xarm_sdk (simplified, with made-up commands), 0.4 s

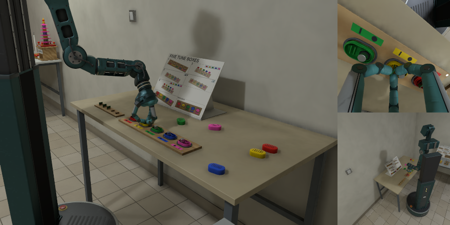R 407 81 21, -2 5 -100, -67 74 5, 9, tips 0 -13 137, 11 6 136, -11 6 136. Base. Camera 552 -1157 495, -4 95 -32, 100 4 0
arm.set_servo_cartesian([406.6, 80.7, 21.0, 177.1, 0.8, -137.7])
arm.set_gripper_position(49)
arm.move_thumb(0.0, -12.9, 136.8)
arm.move_index(10.7, 6.2, 135.9)
arm.move_middle(-10.8, 6.2, 135.8)
base.move(0.0, 0.0, 0.0)

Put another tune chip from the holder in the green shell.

arm.set_servo_cartesian([406.5, 80.7, 23.9, 177.1, 0.7, -137.7])
arm.set_gripper_position(67)
arm.move_thumb(0.0, -14.3, 136.8)
arm.move_index(12.5, 7.7, 136.0)
arm.move_middle(-11.5, 6.5, 135.7)
